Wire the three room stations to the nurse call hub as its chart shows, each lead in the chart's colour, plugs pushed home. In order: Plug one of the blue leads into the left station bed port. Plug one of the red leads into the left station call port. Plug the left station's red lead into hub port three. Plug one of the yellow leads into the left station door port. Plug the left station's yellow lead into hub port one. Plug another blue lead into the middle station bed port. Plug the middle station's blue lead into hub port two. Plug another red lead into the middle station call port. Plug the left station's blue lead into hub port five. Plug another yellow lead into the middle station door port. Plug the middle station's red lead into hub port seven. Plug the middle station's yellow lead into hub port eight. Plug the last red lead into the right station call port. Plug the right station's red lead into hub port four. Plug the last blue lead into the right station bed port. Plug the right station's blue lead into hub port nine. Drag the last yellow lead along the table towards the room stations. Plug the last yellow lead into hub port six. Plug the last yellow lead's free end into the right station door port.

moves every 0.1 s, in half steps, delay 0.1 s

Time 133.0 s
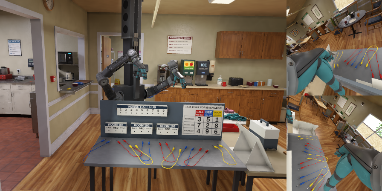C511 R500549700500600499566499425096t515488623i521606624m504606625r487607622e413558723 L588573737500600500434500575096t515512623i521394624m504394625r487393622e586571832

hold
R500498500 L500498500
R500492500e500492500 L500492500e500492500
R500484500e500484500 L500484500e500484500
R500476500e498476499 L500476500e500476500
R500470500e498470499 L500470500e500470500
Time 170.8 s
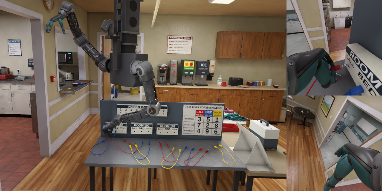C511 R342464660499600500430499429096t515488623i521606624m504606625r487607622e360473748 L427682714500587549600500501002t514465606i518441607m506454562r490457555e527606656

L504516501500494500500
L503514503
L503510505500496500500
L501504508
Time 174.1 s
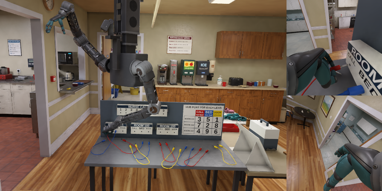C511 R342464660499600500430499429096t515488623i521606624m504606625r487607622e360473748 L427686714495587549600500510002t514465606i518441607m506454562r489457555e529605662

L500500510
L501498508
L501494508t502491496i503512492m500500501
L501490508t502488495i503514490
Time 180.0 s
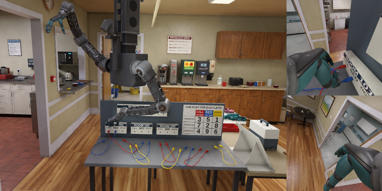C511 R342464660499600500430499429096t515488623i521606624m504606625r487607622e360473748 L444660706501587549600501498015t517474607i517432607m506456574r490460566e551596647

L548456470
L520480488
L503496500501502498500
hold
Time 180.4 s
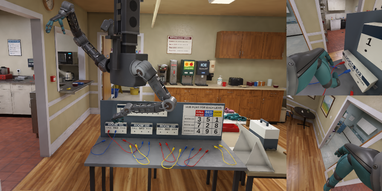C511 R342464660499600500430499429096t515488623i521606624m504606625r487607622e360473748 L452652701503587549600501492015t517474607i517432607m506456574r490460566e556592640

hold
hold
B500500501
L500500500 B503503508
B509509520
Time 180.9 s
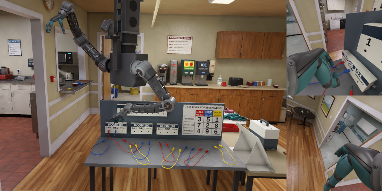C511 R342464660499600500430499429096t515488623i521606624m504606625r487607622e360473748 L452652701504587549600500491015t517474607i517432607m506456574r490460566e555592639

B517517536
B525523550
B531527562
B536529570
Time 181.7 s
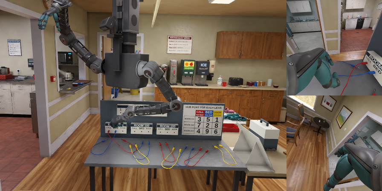C511 R361464590500600500456499410096t515488623i521606624m504606625r487607622e349473673 L452652664488587548597500524015t517474607i517432607m506456574r490460566e570592639

B538516563
B531512552
B523508539
B514505524
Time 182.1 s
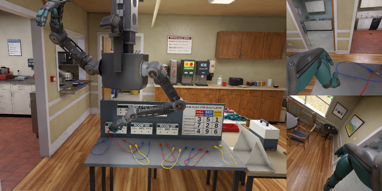C511 R374464559500600500471499404096t515488623i521606624m504606625r487607622e349473646 L452652646481587545592500539015t517474607i517432607m506456574r490460566e572592640

hold
hold
hold
hold
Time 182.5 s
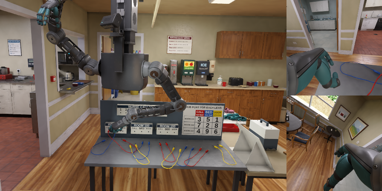C511 R378464551500600500475499403096t515488623i521606624m504606625r487607622e349473637 L453652642479587544590500543015t517474607i517432607m506456574r490460566e573592641

hold
hold
L507520532502500501500
L516540562503500503500
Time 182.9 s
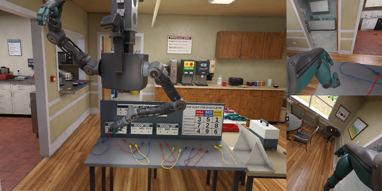C511 R378464552500600499475499403096t515488623i521606624m504606625r487607622e349473637 L453652643479587544591500542015t517474607i517432607m506456574r490460566e573592641

L522552583506500502500
L522550580
L522550577503500503500
L522550580505500504500
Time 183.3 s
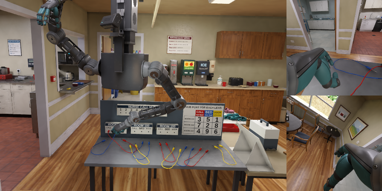C511 R378464552500600499475499403096t515488623i521606624m504606625r487607622e349473637 L456661657478586547591500542015t517474607i517432607m506456574r490460566e574589647

L522552577
L522552580504500501500
L521550582504500501500
L521550579506500502500
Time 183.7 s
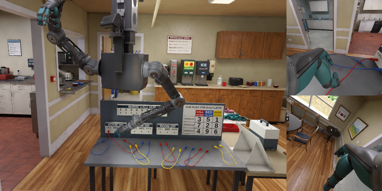C511 R378464552500600499475499403096t515488623i521606624m504606625r487607622e349473637 L461672673476584549591501542015t517474607i517432607m506456574r490460566e573588654

L521550579
L522550577503500503500
L522550580505500504500
L522552577506500502500
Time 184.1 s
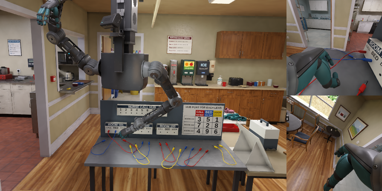C511 R378464552500600499475499403096t515488623i521606624m504606625r487607622e349473637 L465682690475582552591501542015t517474607i517432607m506456574r490460566e568588659

L519550578504500501500
L519546575504500501500
L515532551
L506516521
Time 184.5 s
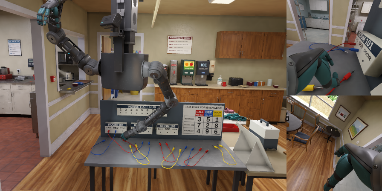C511 R378464552500600499475499403096t515488623i521606624m504606625r487607622e349473637 L469692706473579555590501543015t517474607i517432607m506456574r490460566e560590663

hold
hold
hold
hold
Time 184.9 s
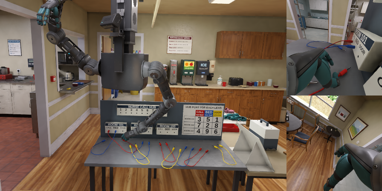C511 R378464552500600499475499403096t515488623i521606624m504606625r487607622e349473637 L470694709473579555591501543015t517474607i517432607m506456574r490460566e558591664

hold
L492516516500498500500
L483532530500496500500
L479536535500496500500
L488530524500496500500
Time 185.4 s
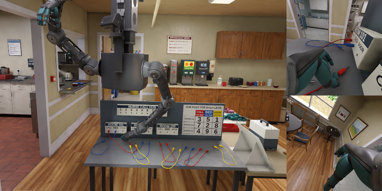C511 R378464552500600499475499403096t515488623i521606624m504606625r487607622e349473637 L469697712473579555590501544015t517474607i517432607m506456574r490460566e554592666

L496524517
L497522513
L495520512
L500518510
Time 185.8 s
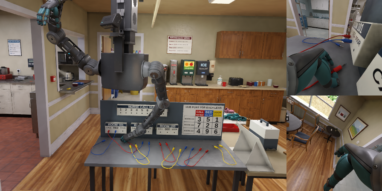C511 R378464552500600499475499403096t515488623i521606624m504606625r487607622e349473637 L467703716471579554589501545015t517474607i517432607m506456574r490460566e543595667

L499510507
hold
Lr500500501
hold
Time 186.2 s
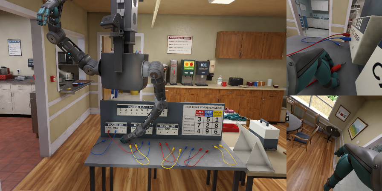C511 R378464552500600499475499403096t515488623i521606624m504606625r487607622e349473637 L466704717471580553589502545015t517474607i517432607m506456574r490460566e541595667

Lt500499500
L502502504t500496499i500503499m500500499r500499499
L502500504t500492497i501507497m500500497r500500497
L502498504503500500500t501486495i502513495
Lt502481491i503517491m500500497r500500497
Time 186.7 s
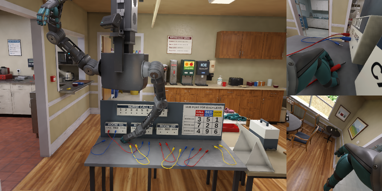C511 R378464552500600499475499403096t515488623i521606624m504606625r487607622e349473637 L466704717471580553589502545010t517471606i518435606m506456573r490460565e542595667

Lt502483492i503515492m500500497r500500497
Lt502486493i502513494m500500497r500500497
Lt502491495i502509496m500500497r500500497
Lt501495497i501506498m500500497r500499497
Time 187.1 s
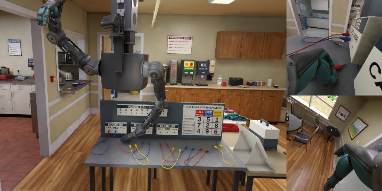C511 R378464552500600499475499403096t515488623i521606624m504606625r487607622e349473637 L466703717471579554589501545002t517465605i518439606m506456569r490460561e542595667

Lm500500497r500499497
Lt501492496i501509497m500500497r500499497
hold
Lt501490496i502510496m500499498r500499499
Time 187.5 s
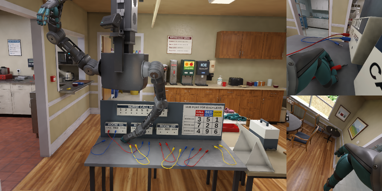C511 R378464552500600499475499403096t515488623i521606624m504606625r487607622e349473637 L466703717471579554589501545002t518465605i518439606m506456565r490459557e542595667

L502494494t501488494i502512494m500499498r500498499
L503478484t502485492i503514492
L503462471t502484491i503515491
L503448461i503516491
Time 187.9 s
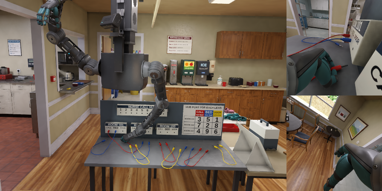C511 R378464552500600499475499403096t515488623i521606624m504606625r487607622e349473637 L467702716471579554589501545002t517465606i518440607m506455563r490457556e545594667

L505430463500504500500t502484491
L513410472500514500500t503483490i501516490
L518396484500522500500
L522390492500524500500t503481488i502518488
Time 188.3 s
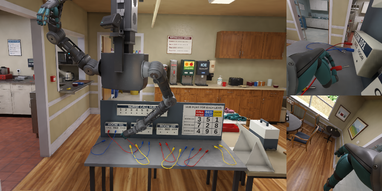C511 R378464552500600499475499403096t515488623i521606624m504606625r487607622e349473637 L468688709474579555591501542002t517465606i520440608m506455563r490457556e561588666

L521386497500526500500t504479486i504520486
L523384498502526501500
L522384495502528501500t504478486i504521486
L522384495500528500500
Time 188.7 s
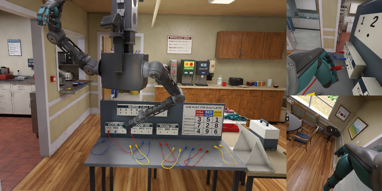C511 R378464552500600499475499403096t515488623i521606624m504606625r487607622e349473637 L473665708485580559597500524002t517465606i518440608m506455563r490457556e576580660

L521386499500528500500
L522388505502528501500
L519416515502524501500
L512464533
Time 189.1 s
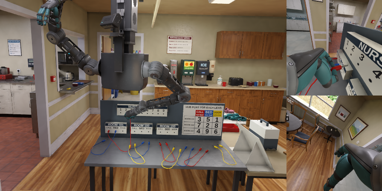C511 R378464552500600499475499403096t515488623i521606624m504606625r487607622e349473637 L478641708496580560600501505002t517465606i518440608m506455563r490457556e585575653

L505498538500504500500
L501506524
L498504506
hold
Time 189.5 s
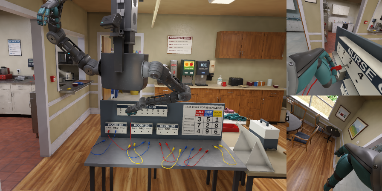C511 R378464552500600499475499403096t515488623i521606624m504606625r487607622e349473637 L480637713500580561600501499002t517465606i518440608m506455563r490457556e586574654

hold
hold
hold
hold
